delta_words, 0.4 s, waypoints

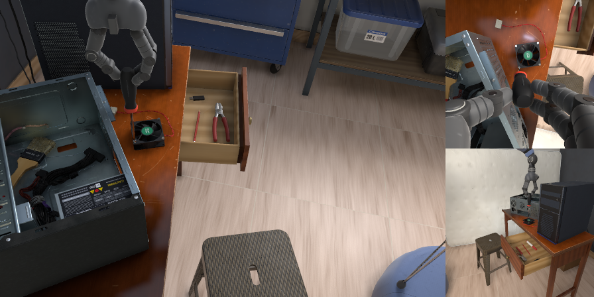R -163 544 684, 3 100 -2, 100 -3 6, 22, tips 0 -20 174, 15 24 177, -15 25 177. Camera 1470, 6 75 66, 100 -8 0

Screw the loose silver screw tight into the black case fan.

R right 1 near 2 ccw 44 close 15t500528486i500475491m500474490
